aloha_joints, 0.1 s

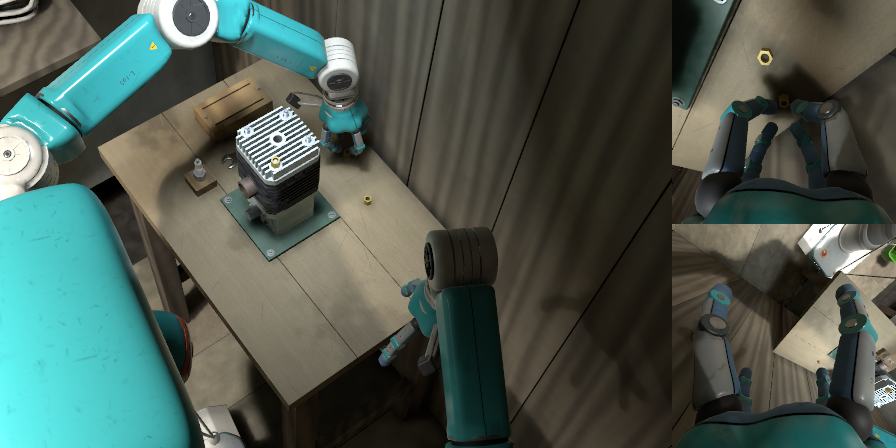R joints 88 46 -50 95 97 -112 -21, 453 -159 318, 0 0 -100, -1 100 0, 126, tips 0 -73 123, 72 0 123, 0 72 123, -72 0 123. L joints 95 47 -126 65 -52 45 116, 591 331 47, 12 -6 -99, -12 99 -7, 26, tips 0 19 123, 19 0 123, 0 -20 123, -19 0 123. Torso joints 426. Base. Camera 94 -497 1399, 26 43 -86, 89 -45 4
[1.650, 0.819, -2.199, 1.139, -0.900, 0.793, 2.024, 0.20, 0.000, 0.019, 0.123, 0.019, 0.000, 0.123, 0.000, -0.020, 0.123, -0.019, 0.000, 0.123, 1.534, 0.798, -0.871, 1.660, 1.700, -1.963, -0.360, 1.00, 0.000, -0.073, 0.123, 0.072, 0.000, 0.123, 0.000, 0.072, 0.123, -0.072, 0.000, 0.123, 0.426, 0.000, 0.000, 0.000]

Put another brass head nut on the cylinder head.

[1.647, 0.747, -2.225, 1.102, -0.991, 0.835, 2.171, 0.16, 0.000, 0.015, 0.121, 0.014, 0.000, 0.121, 0.000, -0.015, 0.121, -0.014, 0.000, 0.121, 1.536, 0.796, -0.872, 1.657, 1.701, -1.965, -0.359, 1.00, 0.000, -0.073, 0.123, 0.072, 0.000, 0.123, 0.000, 0.072, 0.123, -0.072, 0.000, 0.123, 0.425, 0.000, 0.000, 0.000]
